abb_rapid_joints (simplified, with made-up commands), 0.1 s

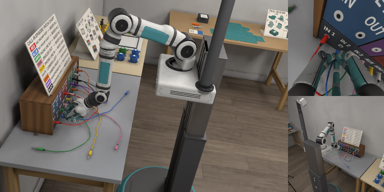R joints -19 64 113 19 -44 107, 617 128 69, 73 1 -68, -20 -95 -22, 6, tips 0 -10 145, 11 -4 145, 6 8 145, -7 11 146, -12 -6 145. Torso joints 908. Camera 221 1493 1169, 0 -84 -55, -99 -8 13
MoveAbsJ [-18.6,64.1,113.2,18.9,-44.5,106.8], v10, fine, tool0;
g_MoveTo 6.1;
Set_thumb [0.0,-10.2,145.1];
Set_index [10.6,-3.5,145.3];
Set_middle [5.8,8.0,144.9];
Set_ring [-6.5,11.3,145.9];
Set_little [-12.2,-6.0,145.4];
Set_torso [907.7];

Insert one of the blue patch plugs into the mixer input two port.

MoveAbsJ [-18.6,63.7,112.7,19.8,-43.0,106.4], v40, fine, tool0;
g_MoveTo 0.0;
Set_thumb [0.0,-7.6,143.8];
Set_index [5.8,-1.7,142.3];
Set_middle [2.8,3.8,142.1];
Set_ring [-3.9,4.7,142.6];
Set_little [-6.8,-2.6,142.5];
